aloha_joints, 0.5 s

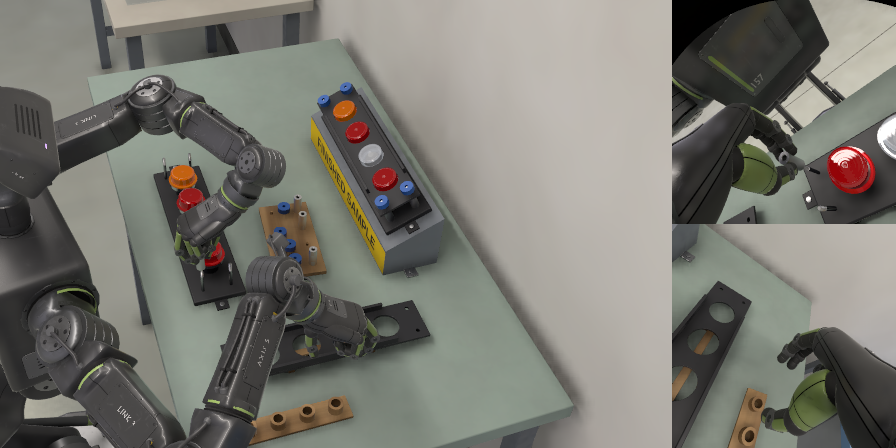R joints 123 83 -93 121 78 -94 54, 401 -393 136, -1 0 -100, 94 -34 -1, 57, tips 15 10 124, 24 83 125, 6 83 125, -10 40 66, -21 39 60. L joints 106 -5 -86 74 143 -108 -103, 306 -76 111, -3 0 -100, 98 -20 -3, 6, tips 15 -36 124, 24 -57 125, 6 -58 125, -10 -43 56, -22 -42 51. Torso joints 301. Base. Camera -95 -1113 1261, 40 60 -70, 86 -51 5
[1.846, -0.082, -1.505, 1.292, 2.489, -1.888, -1.800, 0.06, 0.015, -0.036, 0.124, 0.024, -0.057, 0.125, 0.006, -0.058, 0.125, -0.010, -0.043, 0.056, -0.022, -0.042, 0.051, 2.153, 1.449, -1.616, 2.109, 1.365, -1.644, 0.940, 0.60, 0.015, 0.010, 0.124, 0.024, 0.083, 0.125, 0.006, 0.083, 0.125, -0.010, 0.040, 0.066, -0.021, 0.039, 0.060, 0.301, 0.000, 0.000, 0.000]

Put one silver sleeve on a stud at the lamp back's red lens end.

[1.776, -0.075, -1.561, 1.333, 2.432, -1.829, -1.826, 0.00, 0.015, -0.050, 0.119, 0.022, -0.051, 0.123, 0.006, -0.051, 0.122, -0.010, -0.043, 0.056, -0.021, -0.042, 0.050, 2.153, 1.449, -1.617, 2.109, 1.365, -1.644, 0.940, 0.60, 0.015, 0.011, 0.124, 0.024, 0.083, 0.125, 0.006, 0.083, 0.125, -0.010, 0.040, 0.066, -0.021, 0.039, 0.060, 0.301, 0.000, 0.000, 0.000]
